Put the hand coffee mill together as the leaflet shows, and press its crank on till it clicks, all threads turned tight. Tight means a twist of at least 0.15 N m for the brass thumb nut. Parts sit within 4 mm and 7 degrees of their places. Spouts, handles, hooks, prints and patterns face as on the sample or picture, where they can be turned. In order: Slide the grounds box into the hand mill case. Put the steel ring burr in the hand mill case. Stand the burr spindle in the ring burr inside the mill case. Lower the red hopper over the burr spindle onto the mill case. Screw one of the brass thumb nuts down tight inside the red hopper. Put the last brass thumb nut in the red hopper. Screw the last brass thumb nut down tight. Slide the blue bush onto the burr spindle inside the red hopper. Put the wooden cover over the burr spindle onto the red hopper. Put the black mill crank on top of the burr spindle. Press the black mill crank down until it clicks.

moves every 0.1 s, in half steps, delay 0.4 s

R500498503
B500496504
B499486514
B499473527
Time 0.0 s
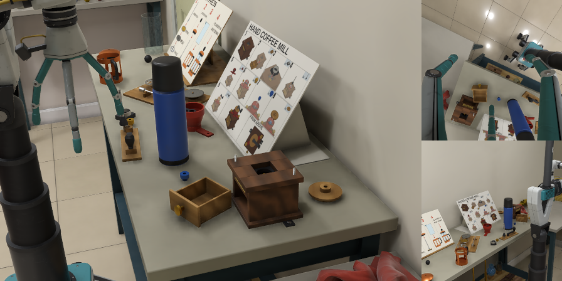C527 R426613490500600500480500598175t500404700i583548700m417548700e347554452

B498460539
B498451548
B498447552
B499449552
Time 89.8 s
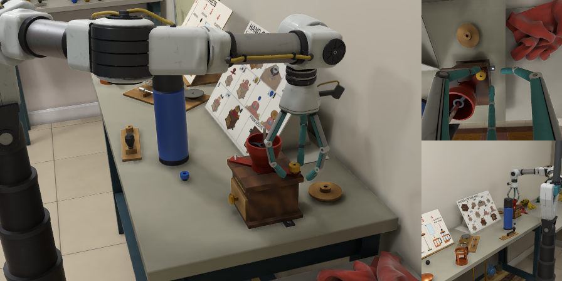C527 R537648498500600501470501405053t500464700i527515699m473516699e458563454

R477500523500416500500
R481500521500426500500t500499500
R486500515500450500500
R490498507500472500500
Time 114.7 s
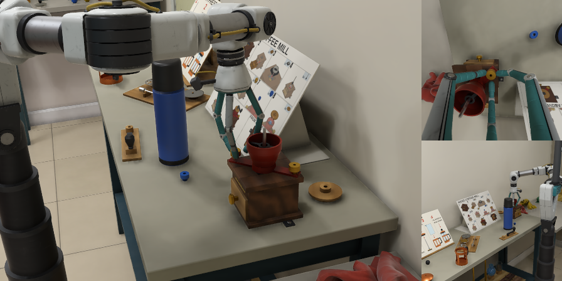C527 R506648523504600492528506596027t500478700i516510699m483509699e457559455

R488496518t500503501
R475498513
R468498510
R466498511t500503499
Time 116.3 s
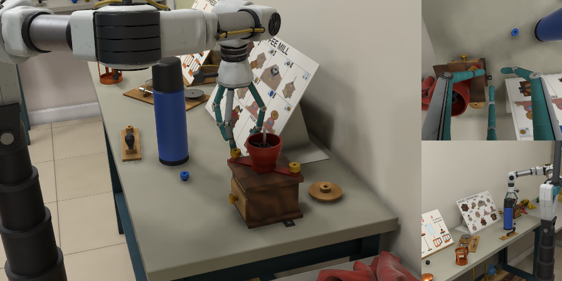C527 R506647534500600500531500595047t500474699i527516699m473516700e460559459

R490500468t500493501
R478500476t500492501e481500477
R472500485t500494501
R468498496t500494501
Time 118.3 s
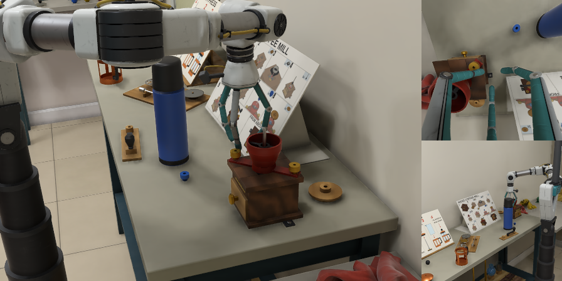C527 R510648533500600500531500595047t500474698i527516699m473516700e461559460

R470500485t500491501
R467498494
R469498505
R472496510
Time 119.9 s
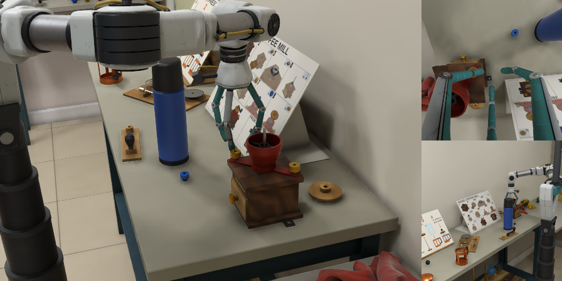C527 R506648534500600500531500595048t500472699i527516699m473516700e460559459

R490500468t500493502
R479500473t500492502
R471500483t500492501
R467498494
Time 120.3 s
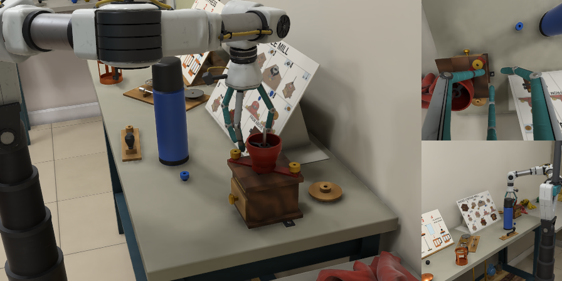C527 R511648531501600500531500595046t500475698i527516699m473516700e460559458

R466498504t500497500
R469496515t500501500
R469498522
R473498524t500504500
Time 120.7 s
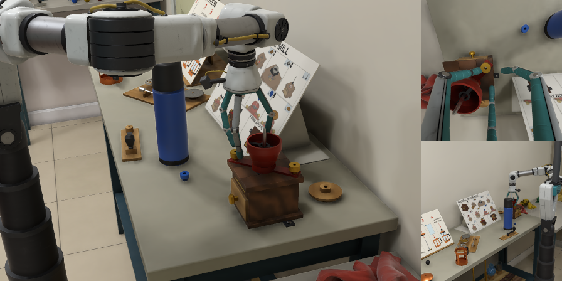C527 R508648527501600500530500595053t500464700i527516699m473516700e457560455

R481498518t500506499
Rt500506499
Rt500505499
hold
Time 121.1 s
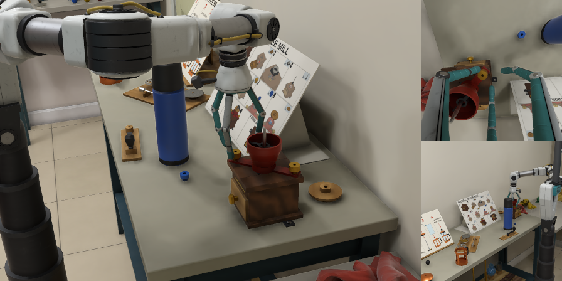C527 R504648529501600500530500595054t500463700i527516699m473516700e457560454

hold
hold
hold
hold
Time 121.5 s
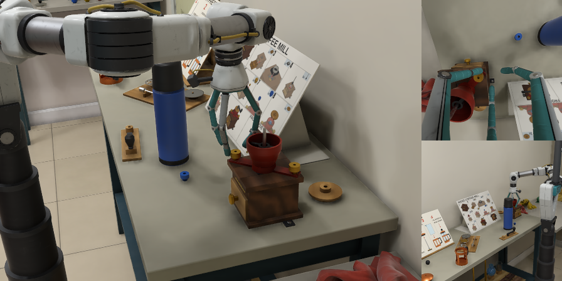C527 R502648530501600500531500595050t500469699i527516699m473516700e457560455

R498498501
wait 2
R487498485
R487498470t500500501
R522498458t500499500
R562496464
R570498492
R546498524
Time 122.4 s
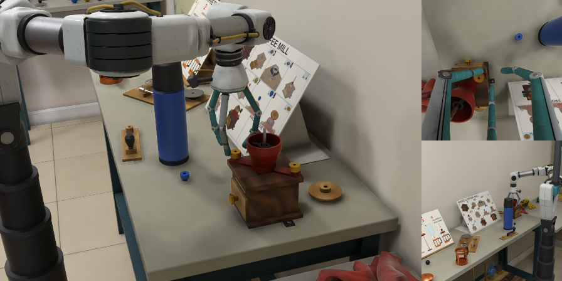C527 R502648529501600500531500595049t500470699i527516699m473516700e457560455

R502498528e514492517
R472496515e497498495
R459496504e486500483
R457498505e486502483
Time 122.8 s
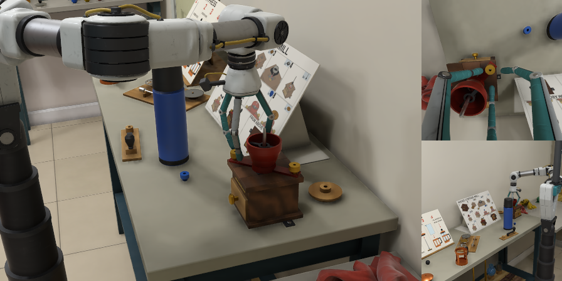C527 R511648525500600500531500595050t500469699i527516699m473516700e458561455

R458498520
R463496528
R465496512t500506500
R475496486t500508499
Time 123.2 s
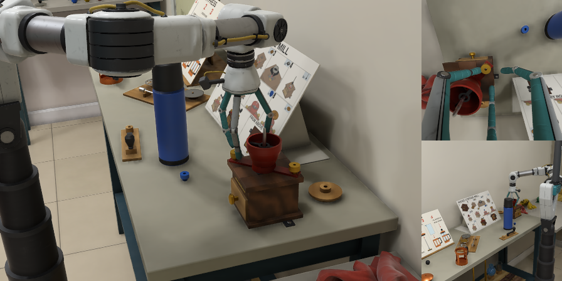C527 R507649527501600500530500595053t500465700i527516699m473516700e457560455

R518496463
R560498460t500501500
R568498489t500498500
R547500521
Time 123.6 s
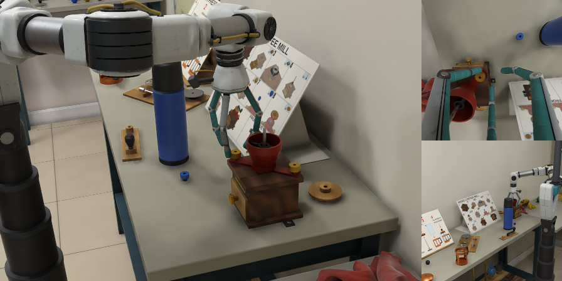C527 R502648529501600500530500595051t500468700i527516699m473516700e457560455

R505498528
R472496515
R459496504
R456496504
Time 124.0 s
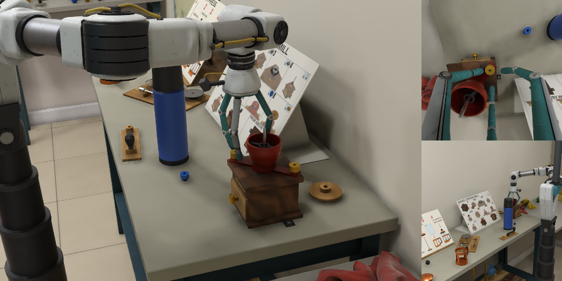C527 R511648525500600500531500595050t500469699i527516699m473516700e458560455

R459496519
R463496528e500496500
R465496512t500506500e491496491
R474496487t500508500
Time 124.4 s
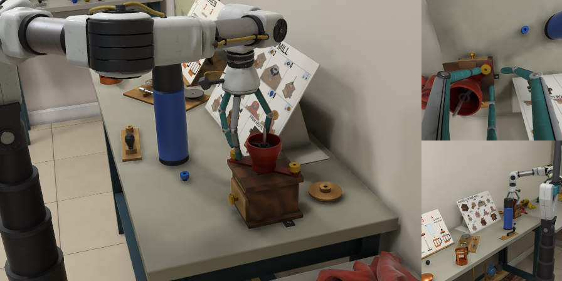C527 R507648527501600500530500595053t500465700i527516699m473516700e457561454

R517496466
R561498462t500501500
R571498489t500498500
R547500521
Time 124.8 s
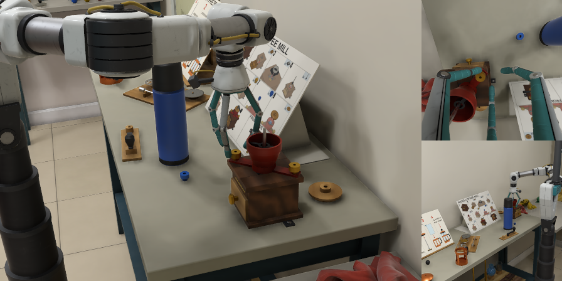C527 R502648529501600500530500595049t500470700i527516699m473516700e456560454

R504498527
R472496515t500499500
R458496503
R456496504
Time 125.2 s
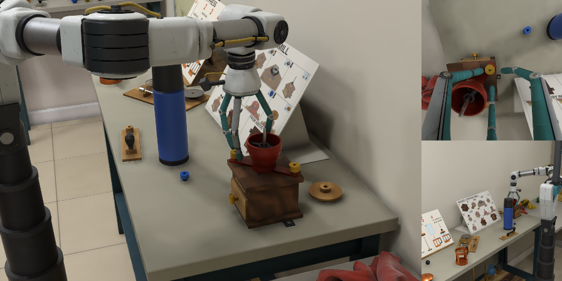C527 R510648525500600500531500595049t500470700i527516699m473516700e456560454

R455496519t500501499
R460496530
R465496512t500506499
R475498486t500507499
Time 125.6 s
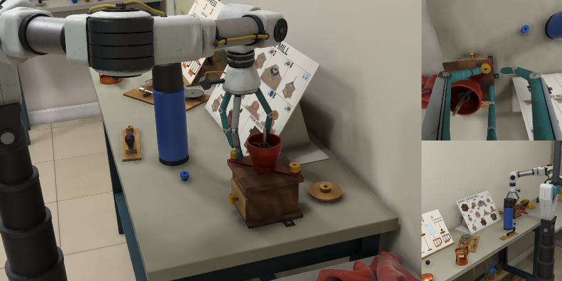C527 R508648527501600500530500595051t500467700i527516699m473516700e457560455

R518496463t500506499
R560496460t500501500
R570498488t500499501e517490520
R545500519
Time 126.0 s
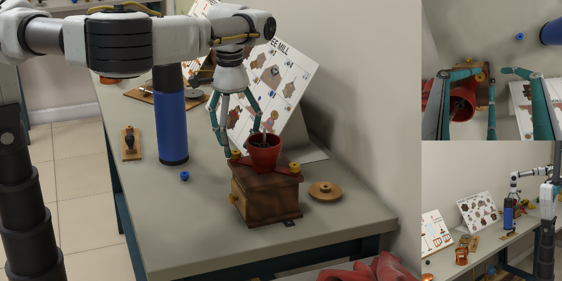C527 R502648529501600500530500595051t500468699i527516699m473516700e457560455

R505498528t500499500
R477494519
R466496507
R468498503
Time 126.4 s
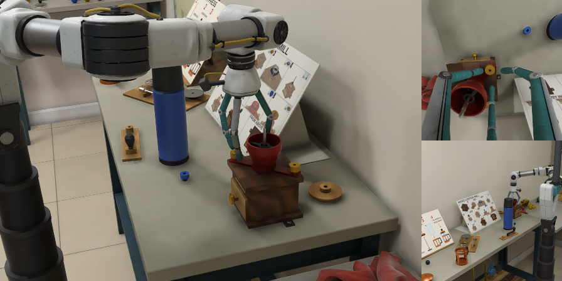C527 R511649525500600500531500595050t500469700i527516699m473516700e457560455

R466498507t500499500
R460496513
R459496522t500501500
R468494527
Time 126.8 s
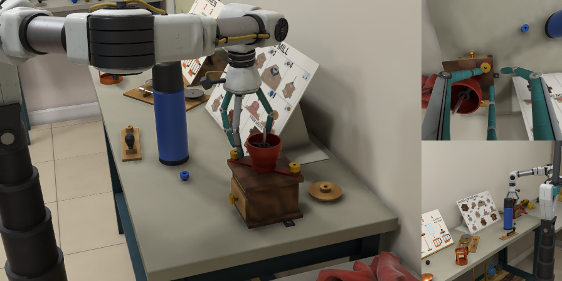C527 R509648527502600500530500595049t500470699i527516699m473516700e457560455

R472496510t500507499
R478498486500498500500
R485498472500484500500t500506499
R497500471500466500500t500501500
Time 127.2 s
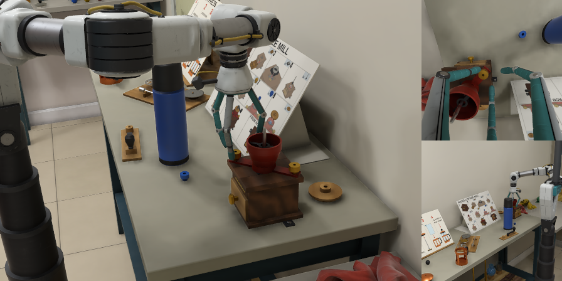C527 R503648529501600500530500595054t500463700i527516699m473516700e457560455

R507500475500436500500t500499500
R514502478500414500500t500498500
R515502480500414500500e491502491
R511500485500428500500
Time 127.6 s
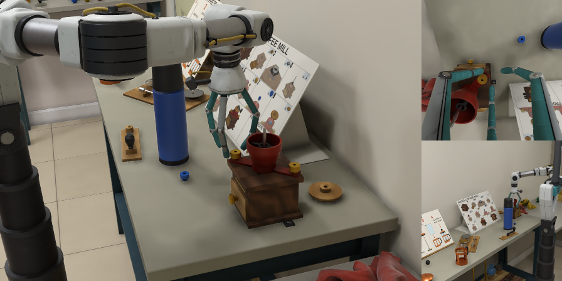C527 R501648527501600500526500596049t500471699i527516699m473516700e455561453

R506498491500456500500
hold
hold
R497498500
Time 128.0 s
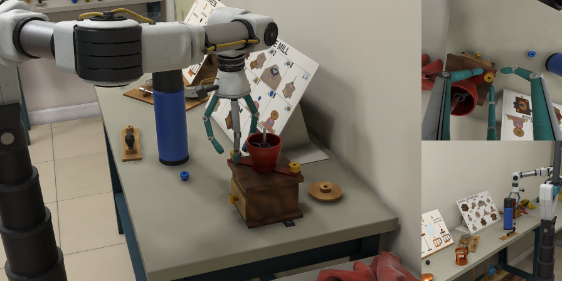C527 R504649523501600500480500598050t500469699i527516699m473516700e453562451

hold
hold
Rt500504500i496498500m505497499
hold
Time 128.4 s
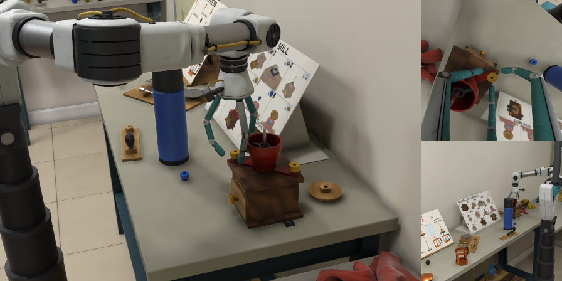C527 R504649522500600501470500596050t500469699i527516699m473516700e453562450

Rt500504501m505497500
Rt500504500i497498500m504498500
Rt500505500i497498500m504498500
Rt500506500i497498501m504497500
Rt500505500i497498500m504498500
Rt500505500i496498500m504498500
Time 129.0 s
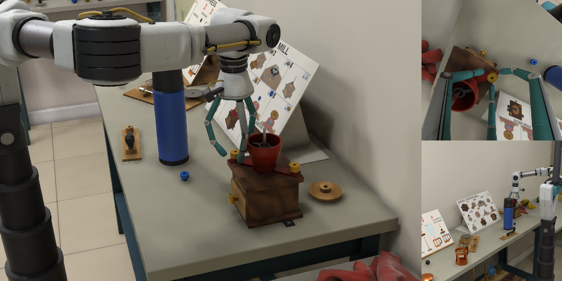C527 R504649522501600501471500596041t500473699i524514699m478513699e453562450

Rt500505500i496498500m504498500
Rt500505500i496498500m504498500
Rt500505500i496498500m504497500
Rt500500499i496498500m499500500
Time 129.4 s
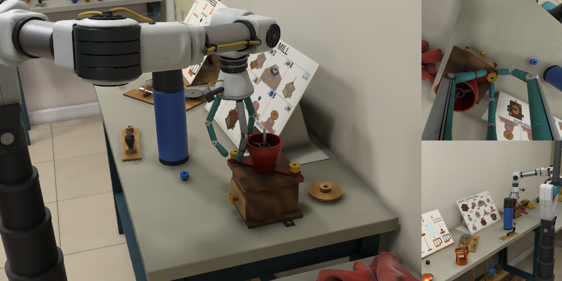C527 R504649522500600500471500596028t500480699i520511699m483510699e453562450

Rt500514495i483490494m517490493
Rt500529488i466481483m535480482
Rt500531487i464479481m538478480
Rt500527489i466482483m534481483
R495496503500504500500t500530487i461479479m538479479
R495496503500514500500t500533485i457477476m542477476
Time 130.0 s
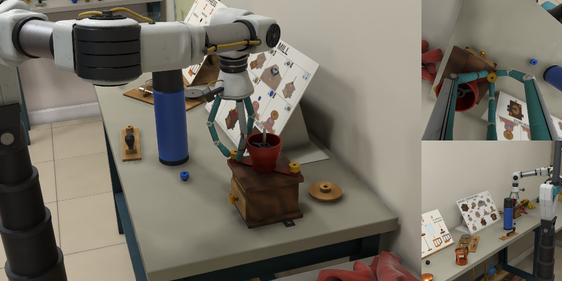C527 R504649522501600500471500596019t500485699i515508700m487508699e453562450

R495496503500530500500t500537483i453474472m546475472
R495496503500546500500t500536483
R495496503500558500500i452476471
R495496503500564500500
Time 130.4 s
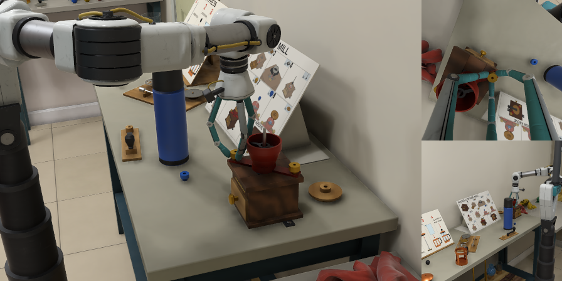C527 R505649522500600500471500596017t500487698i515508699m487507699e453562450

R492496503500562500500i449480472m542472473
R492496503500552500500i447483471m540470473
R493496505500538500500i447485471m539467473
Ri446487472m538465473
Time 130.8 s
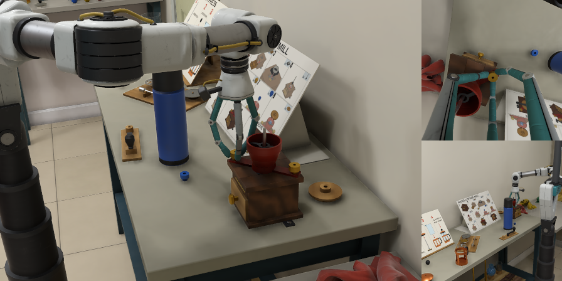C527 R505649522500600500500500600017t500487698i518503699m491510698e453562451

R495494506i446489472m537463473
Ri445490471m536462472
Ri445491471m536461472
Ri444492472m536460472
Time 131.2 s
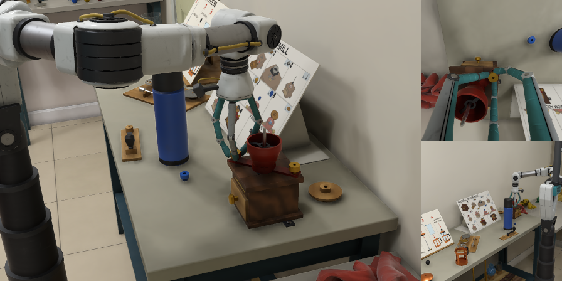C527 R505649522500600500523500597017t500488697i518501698m493513698e453562450

Rt501526489i457488479m533473480
Rt500509497i485497495m511489495
R495492506t500499500i501500500m500501500
Ri501501500m499501500
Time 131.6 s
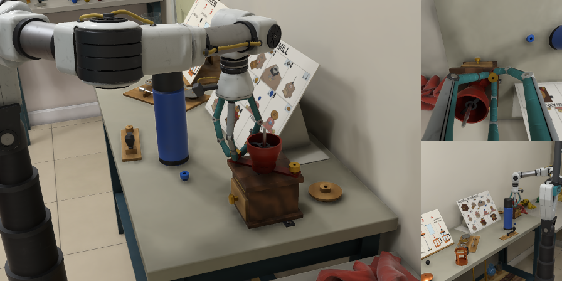C527 R505649522500600500525500597017t500488697i517501698m492512698e453562450

R493488505t500500499i501501500m499501500
R495474503t500500499i501502500m499501500
R492458506500498500500t500496500i504504500m494502500
R470464523500482500500t500493501i503507500m490501500
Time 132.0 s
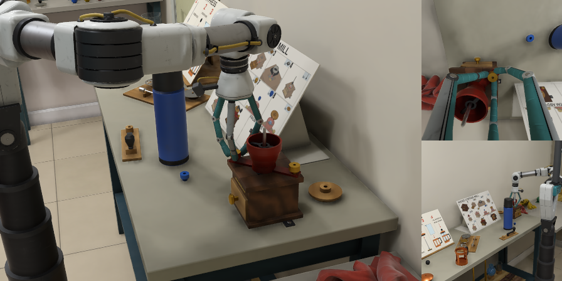C527 R505649522500600500525500597021t500485698i519501699m491513699e453562451

R442484546500464500500t500493501i501507500m491499500e502492503
R417520563499448498500t500496501i499505501e510496510
R405546574499440498500i499503501m498498501e518498519
R399566578500436500500e527504528
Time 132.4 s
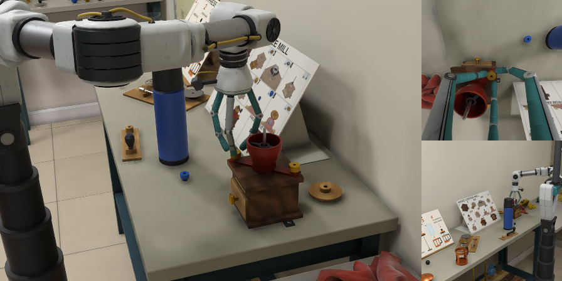C527 R504645523500600500524500597028t500481698i522505699m486515699e453562450

R397574580500436500500
R399576578501436502500
R405576574500440500500
R429572555501456502500
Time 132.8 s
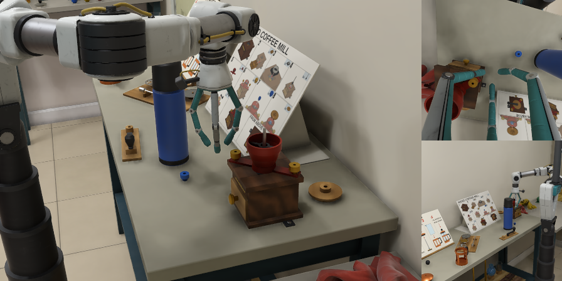C527 R492649532501600500497500600037t500476699i522512700m479513699e455560452

R454562535501472502500
R477542516e510510515
hold
hold
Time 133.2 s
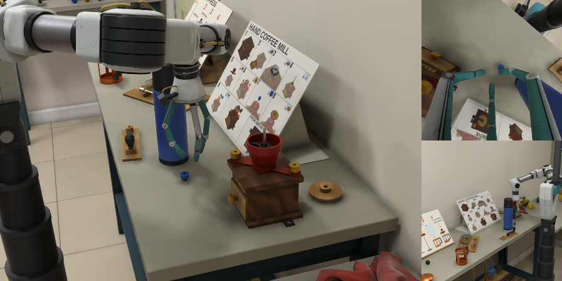C527 R477661545501600500463501593037t500476699i521512700m479513700e462561460

hold
hold
R496510501
R494522502
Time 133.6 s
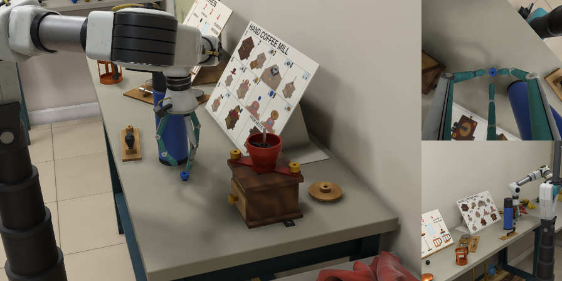C527 R473668547500600500455500589037t500476699i521512700m479513700e465563465

R493534500
R494536502
R496532501
R498522501499500498500
R497512500
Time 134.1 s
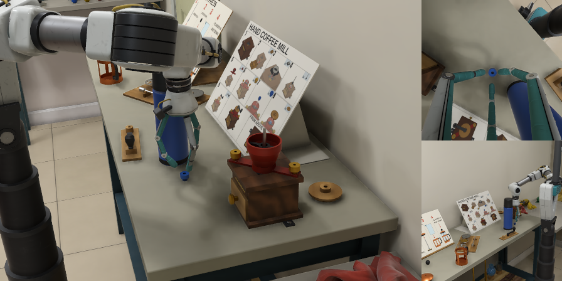C527 R473670548500600500455500589037t500476699i521512700m479513700e466563466

hold
hold
hold
Rt500502501i497499500m503498500
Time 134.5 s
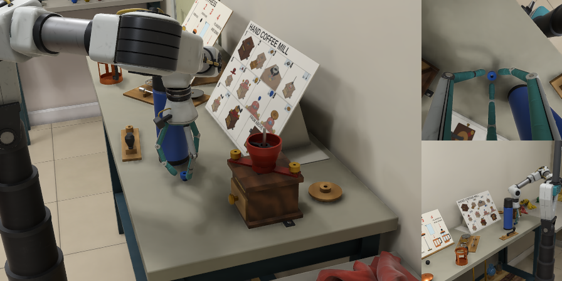C527 R472675548500600500455500589037t500476699i521512700m479513700e467565467

Rt500508501i495498500m505497500
Rt500505500i495498500m505497500
Rt500507500i495497500m505497500
Ri495497500m505497500
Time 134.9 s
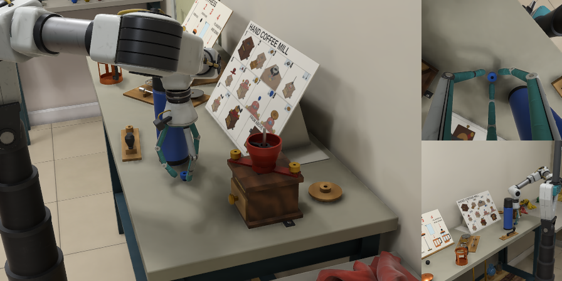C527 R472676547501600500455500589036t500476699i521512700m479512700e467566468

Rt500505498i496497498m505497498
Rt500509496i489493495m512493495
Rt500514494i482490492m518489492
R497496502t500515495i480489492m519489492
